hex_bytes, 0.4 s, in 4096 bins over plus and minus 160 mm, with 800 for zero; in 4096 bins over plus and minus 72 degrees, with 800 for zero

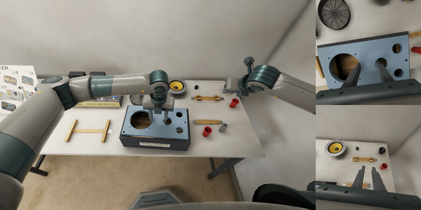R 359 512 492, 8 82 57, 99 0 -13, 26. L 1 597 368, -1 100 0, 100 1 -8, 56. Base. Camera 724, 0 79 62, 100 0 0

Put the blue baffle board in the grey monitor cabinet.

8007FC7FD800800800CC48027F9910800800800A89800800800
